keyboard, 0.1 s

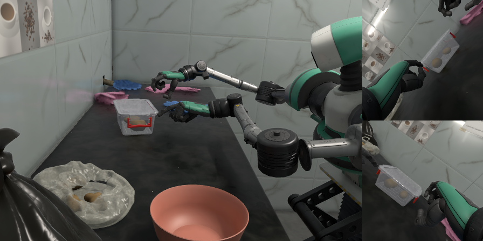R -76 317 1291, -49 82 -28, -72 -57 -40, 22, tips 17 21 106, 17 73 108, 6 44 74, -10 40 66, -22 39 60. L -6 366 1054, -62 77 -12, 78 60 -18, 0, tips 32 -78 94, 29 -110 121, 5 -41 64, -10 -38 59, -22 -38 54. Camera 412, 2 31 95, 100 -6 0

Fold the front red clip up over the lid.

R> f9 w5 j1
